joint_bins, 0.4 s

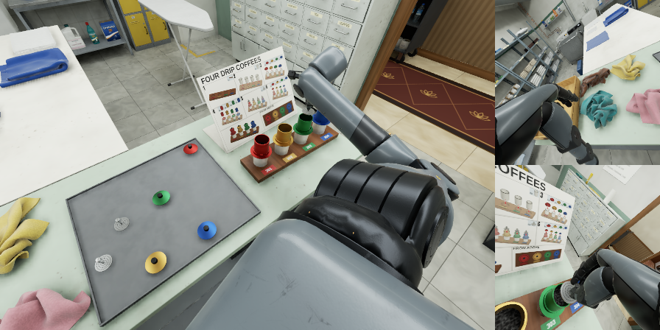R joints -27 52 36 106 29 -78 53, 332 -716 201, 2 -2 -100, 37 -93 3, 3, tips 17 37 123, 24 57 125, 6 57 124, -13 42 57. L joints -13 64 41 131 67 -94 28, 429 465 364, 0 0 -100, -98 -19 0, 96, tips 17 13 122, 29 -106 123, 6 -107 125, -18 -107 121. Torso joints 769. Base. Head -52 50. Camera 97 -61 659, 39 -50 -77, -79 -62 0

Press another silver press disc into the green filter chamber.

128 125 125 126 125 133 129 0 128 128 128 128 128 128 128 128 128 128 128 128 128 128 128 128 128 128 128 255 128 128 128 128 128 128 128 128 128 128 128 128 128 128 128 128 128 128
